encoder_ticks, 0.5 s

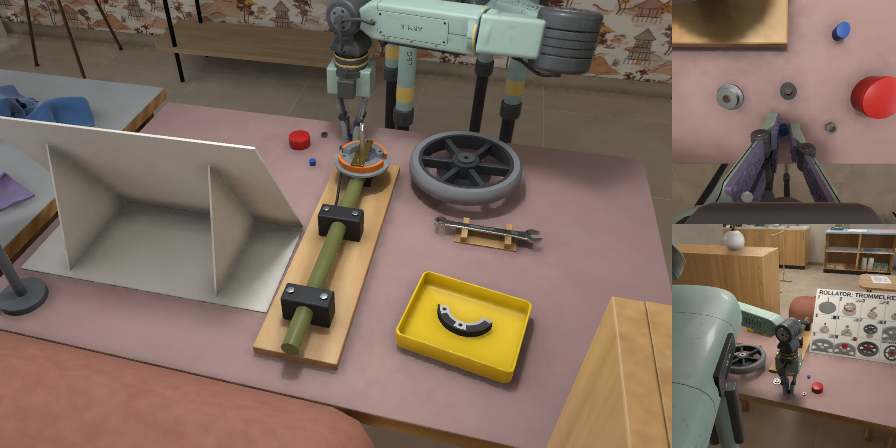R joints -8 104 81 132 74 87 74, 396 -302 819, 0 0 -100, -33 -94 0, 11. Torso joints 565. Base. Camera 1403 -389 1459, -75 4 -66, 7 100 -3
1961,3229,2974,3554,2892,3037,2890,11,565,0,0,2048

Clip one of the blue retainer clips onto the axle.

1950,3265,2886,3512,2808,3089,2918,0,565,0,0,2048
